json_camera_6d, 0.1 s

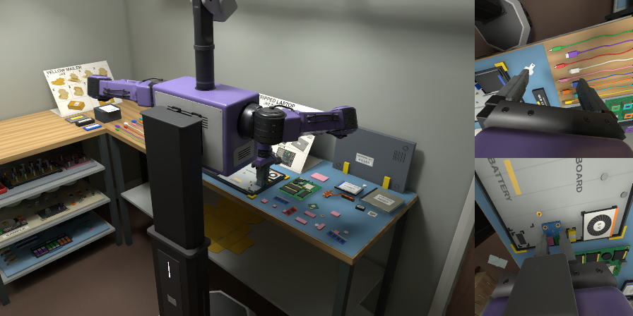R 106 97 1604, -1 89 45, 69 -32 65, 24. L -281 -122 1814, -1 89 45, -37 -42 83, 94. Base. Camera 840, 1 -89 -45
{"right": {"position": [0.106, 0.097, 1.604], "rotation": [-0.724, -0.314, 0.614, 0.689, -0.317, 0.652], "gripper": 0.024}, "left": {"position": [-0.281, -0.122, 1.814], "rotation": [-0.930, 0.158, -0.332, -0.367, -0.420, 0.830], "gripper": 0.094}, "base": [0.000, 0.000, 0.000]}

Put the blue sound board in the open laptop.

{"right": {"position": [0.106, 0.100, 1.606], "rotation": [-0.724, -0.314, 0.614, 0.690, -0.317, 0.651], "gripper": 0.014}, "left": {"position": [-0.281, -0.122, 1.813], "rotation": [-0.930, 0.158, -0.332, -0.367, -0.420, 0.830], "gripper": 0.094}, "base": [0.000, 0.000, 0.000]}
